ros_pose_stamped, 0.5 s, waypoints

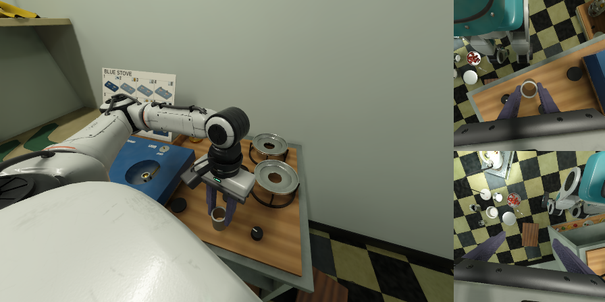R 220 -381 211, 0 0 -100, 0 100 0, 128. L 270 193 120, -15 -2 -99, -14 99 0, 42. Base. Head 40 41. Camera 135 54 518, 57 48 -66, 64 -76 0
right_pose: {position: {x: 0.2205, y: -0.3809, z: 0.2107}, orientation: {x: 0.000, y: -1.000, z: 0.000, w: 0.000}}
right_gripper: {position: 0.1280}
left_pose: {position: {x: 0.2703, y: 0.1930, z: 0.1196}, orientation: {x: 0.068, y: -0.995, z: 0.004, w: 0.073}}
left_gripper: {position: 0.0420}
base: {forward: 0.0000, left: 0.0000, turn_left: 0.000}
head: {pan: 0.700, tilt: 0.720}

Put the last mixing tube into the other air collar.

right_pose: {position: {x: 0.2203, y: -0.3807, z: 0.2108}, orientation: {x: 0.000, y: -1.000, z: 0.000, w: 0.000}}
left_pose: {position: {x: 0.2766, y: 0.3017, z: 0.1539}, orientation: {x: 0.069, y: -0.995, z: 0.003, w: 0.075}}
left_gripper: {position: 0.0320}
